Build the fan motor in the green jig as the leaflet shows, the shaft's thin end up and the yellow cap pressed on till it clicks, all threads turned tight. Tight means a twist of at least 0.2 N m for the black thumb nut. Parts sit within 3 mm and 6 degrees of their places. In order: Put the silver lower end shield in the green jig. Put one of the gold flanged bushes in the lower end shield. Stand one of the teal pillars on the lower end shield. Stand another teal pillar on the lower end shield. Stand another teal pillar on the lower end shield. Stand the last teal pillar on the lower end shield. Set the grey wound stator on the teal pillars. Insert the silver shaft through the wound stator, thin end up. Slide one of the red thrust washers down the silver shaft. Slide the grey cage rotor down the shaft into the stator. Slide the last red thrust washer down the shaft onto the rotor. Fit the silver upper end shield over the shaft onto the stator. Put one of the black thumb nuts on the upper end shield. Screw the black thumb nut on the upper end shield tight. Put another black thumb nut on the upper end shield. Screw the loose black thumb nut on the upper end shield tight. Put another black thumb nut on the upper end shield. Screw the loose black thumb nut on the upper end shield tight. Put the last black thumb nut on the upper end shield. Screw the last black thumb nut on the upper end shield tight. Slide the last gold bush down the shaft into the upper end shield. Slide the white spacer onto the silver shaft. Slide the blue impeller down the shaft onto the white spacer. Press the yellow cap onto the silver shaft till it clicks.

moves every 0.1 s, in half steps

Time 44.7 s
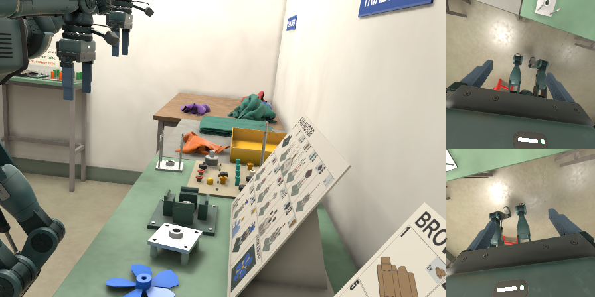C516 R417550488499600500500500400110e387504419 L420528573499600500499500400110e387485640

hold
B502499499
B506495498
B512489496
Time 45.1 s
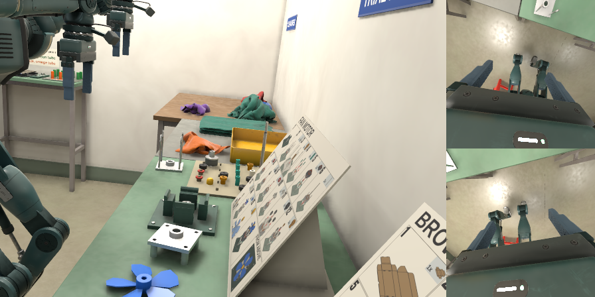C516 R418549486499600500500500400110e387504418 L421528572499600500499500400110e388485639

B518483494
B524478491
B529474490
B533471488
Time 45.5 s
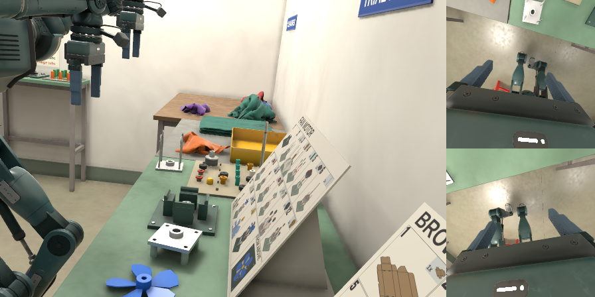C516 R427549474499600500497500400110e394504408 L433528559499600500496500400110e400485629

B536467487
B539465486
B541463486
B541462485
